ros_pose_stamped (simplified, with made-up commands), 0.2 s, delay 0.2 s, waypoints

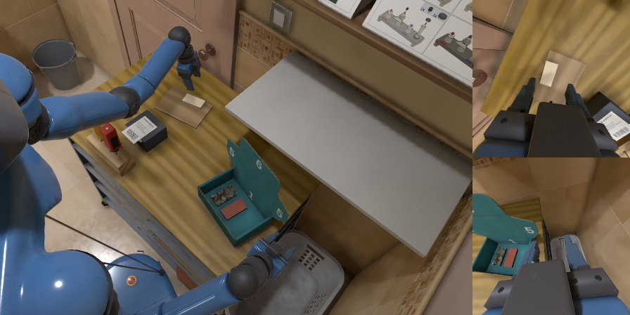R 550 -206 235, 78 25 -57, 31 -95 0, 52. L 626 532 165, 18 -4 -98, -74 -67 -10, 61. Base. Camera 212 -401 1241, 31 43 -85, 87 -49 7
right_pose: {position: {x: 0.5500, y: -0.2059, z: 0.2353}, orientation: {x: -0.876, y: -0.137, z: -0.457, w: 0.072}}
right_gripper: {position: 0.0519}
left_pose: {position: {x: 0.6259, y: 0.5322, z: 0.1649}, orientation: {x: -0.909, y: 0.407, z: -0.091, w: 0.017}}
left_gripper: {position: 0.0613}
base: {forward: 0.0000, left: 0.0000, turn_left: 0.000}

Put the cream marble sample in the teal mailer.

right_pose: {position: {x: 0.5496, y: -0.2063, z: 0.2355}, orientation: {x: -0.876, y: -0.137, z: -0.457, w: 0.072}}
left_pose: {position: {x: 0.6322, y: 0.5537, z: 0.1676}, orientation: {x: -0.887, y: 0.456, z: -0.072, w: 0.022}}
base: {forward: 0.0000, left: -0.0002, turn_left: -0.001}
